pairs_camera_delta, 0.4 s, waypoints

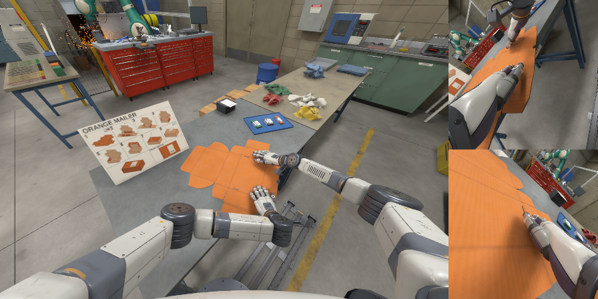R 236 105 872, -11 60 80, -60 -68 43, 29, tips 55 104 74, 27 143 97, 5 153 102, -17 144 98, -40 123 85. L 184 281 696, -1 57 82, 7 82 -57, 30, tips 56 -104 74, 26 -143 97, 3 -154 102, -17 -145 98, -39 -121 88. Base. Head -2 45. Camera 1459, 0 -71 -70

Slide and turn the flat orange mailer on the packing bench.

R: position x=+4 y=+5 z=+8 rotation rx=-2.2 ry=+1.0 rz=-0.3 grip=-15 thumb thumb_x=+0 thumb_y=+0 thumb_z=+0 index index_x=+0 index_y=-1 index_z=+0 middle middle_x=+4 middle_y=-10 middle_z=+10 ring ring_x=+0 ring_y=+1 ring_z=-1 | L: position x=-6 y=+3 z=+10 rotation rx=-3.0 ry=+0.9 rz=+0.8 grip=-15 thumb thumb_x=+0 thumb_y=+0 thumb_z=+0 index index_x=+0 index_y=+0 index_z=+0 middle middle_x=+7 middle_y=+22 middle_z=+19 ring ring_x=+0 ring_y=+0 ring_z=-1 little little_x=-1 little_y=-2 little_z=-3 | base forward=+0 left=+0 turn_left=+0.0
